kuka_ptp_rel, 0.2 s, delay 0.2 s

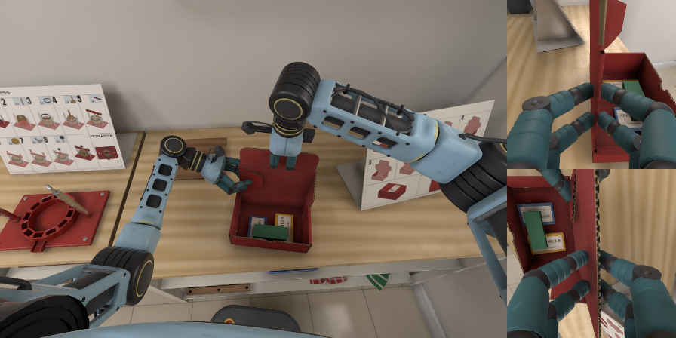R joints 75 21 -76 100 66 -98 77, 476 -27 262, 21 -1 -98, 98 -5 21, 2, tips 19 -10 131, 19 8 131, -19 9 132, -19 -9 131. L joints 18 5 -1 77 71 -95 4, 480 64 139, -5 -90 -43, -100 5 1, 1, tips 19 14 127, 19 -3 127, -19 -2 128, -19 12 129. Torso joints 798. Base. Head 6 54. Camera 127 8 688, 58 6 -81, 10 -99 0

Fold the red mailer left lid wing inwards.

R: PTP_REL {A1 3.24, A2 -2.12, A3 0.71, A4 -2.64, A5 -2.05, A6 -0.40, A7 -1.19}
R: GRIP(42.8)
R: SET_thumb({thumb_x 0.0, thumb_y -4.9, thumb_z 0.5})
R: SET_index({index_x 0.0, index_y 5.4, index_z -0.2})
R: SET_middle({middle_x 0.0, middle_y 3.6, middle_z 0.6})
R: SET_ring({ring_x 0.0, ring_y -4.2, ring_z 0.5})
L: GRIP(0.0)
L: SET_index({index_x 0.0, index_y -1.0, index_z 0.2})
